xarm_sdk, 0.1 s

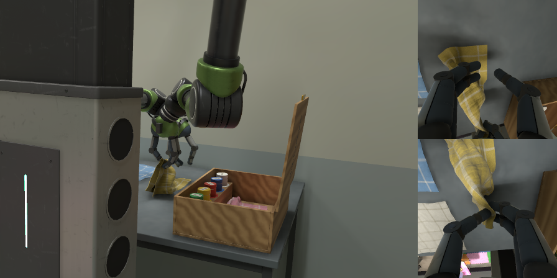R 479 99 904, 0 0 -100, 0 -100 0, 0, tips 0 -2 140, 12 9 145, -12 10 145. L 625 95 881, -1 -25 -97, 0 -97 25, 23, tips 0 21 145, 12 -20 146, -12 -20 146. Base. Camera -559 -438 1200, 92 35 -18, 36 -93 5
right.set_servo_cartesian([479.2, 99.5, 903.8, 179.8, 0.0, -0.1])
right.set_gripper_position(0)
right.move_thumb(0.0, -1.7, 140.1)
right.move_index(11.5, 9.4, 144.5)
right.move_middle(-11.5, 9.6, 144.6)
left.set_servo_cartesian([624.8, 95.2, 881.1, 165.8, 0.3, -0.2])
left.set_gripper_position(158)
left.move_thumb(0.0, 20.8, 145.3)
left.move_index(11.5, -19.6, 146.3)
left.move_middle(-11.5, -19.7, 146.4)
base.move(0.0, 0.0, 0.0)

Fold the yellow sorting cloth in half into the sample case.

right.set_servo_cartesian([479.2, 99.0, 904.5, 179.8, 0.0, 0.0])
right.move_thumb(0.0, 10.9, 132.8)
right.move_index(11.5, -4.3, 138.3)
right.move_middle(-11.5, -3.8, 138.6)
left.set_servo_cartesian([625.1, 94.6, 881.4, 165.5, 0.1, -0.2])
left.set_gripper_position(164)
left.move_thumb(0.0, 21.4, 145.4)
left.move_index(11.5, -20.3, 146.5)
left.move_middle(-11.5, -20.5, 146.6)
base.move(0.1, -0.1, 0.0)
